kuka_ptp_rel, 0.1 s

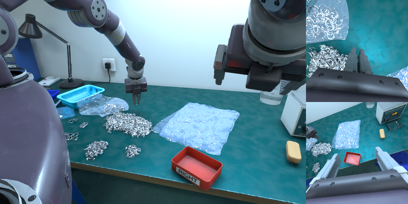R joints 8 4 25 125 107 37 37, 459 -117 346, 58 49 -65, 61 -79 -5, 94. L joints 26 50 57 34 153 -29 67, 497 459 62, 10 29 -95, 95 -32 0, 10. Torso joints 766. Camera 152 -305 464, 45 78 -44, 86 -51 -2

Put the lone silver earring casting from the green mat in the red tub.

L: PTP_REL {A1 -0.52, A2 -0.27, A3 0.02, A4 0.30, A5 0.11, A6 0.14, A7 -0.54}
L: GRIP(6.1)
